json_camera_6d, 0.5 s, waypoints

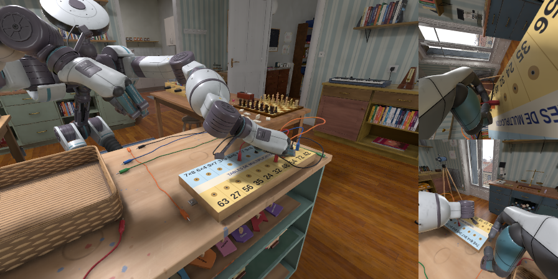R -190 -61 491, 30 63 72, 81 22 -53, 11, tips 24 36 133, 26 81 135, 9 54 93. L 235 46 641, 51 33 80, -83 -8 56, 0, tips 21 -47 133, 28 -68 134, 9 -55 79. Camera 372, -2 -91 -41
{"right": {"position": [-0.190, -0.061, 0.491], "rotation": [0.499, -0.742, 0.449, 0.815, 0.225, -0.534], "gripper": 0.011, "thumb": [0.024, 0.036, 0.133], "index": [0.026, 0.081, 0.135], "middle": [0.009, 0.054, 0.093]}, "left": {"position": [0.235, 0.046, 0.641], "rotation": [-0.249, 0.942, -0.227, -0.826, -0.084, 0.558], "gripper": 0.000, "thumb": [0.021, -0.047, 0.133], "index": [0.028, -0.068, 0.134], "middle": [0.009, -0.055, 0.079]}}

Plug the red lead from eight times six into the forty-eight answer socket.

{"right": {"position": [-0.188, -0.060, 0.491], "rotation": [0.499, -0.741, 0.448, 0.815, 0.226, -0.533], "gripper": 0.012, "thumb": [0.024, 0.036, 0.133], "index": [0.026, 0.081, 0.135], "middle": [0.009, 0.054, 0.093]}, "left": {"position": [0.235, 0.045, 0.641], "rotation": [-0.252, 0.942, -0.221, -0.826, -0.090, 0.557], "gripper": 0.005, "thumb": [0.024, -0.036, 0.134], "index": [0.026, -0.080, 0.135], "middle": [0.009, -0.055, 0.089]}}
